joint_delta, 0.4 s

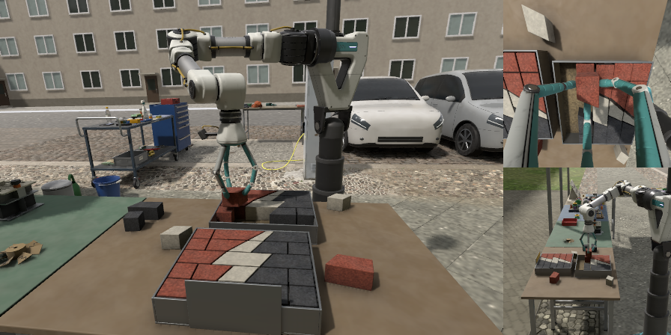R joints 76 101 -100 110 -96 67 63, 293 -504 112, 0 0 -100, -60 80 0, 47, tips 0 -29 199, 27 15 199, -25 15 199. Torso joints 473. Base. Camera 1026 -657 404, -92 26 -28, 28 96 -2

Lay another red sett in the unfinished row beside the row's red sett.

R498450509499492508551485t500521495i473482490m524486492 B500500500
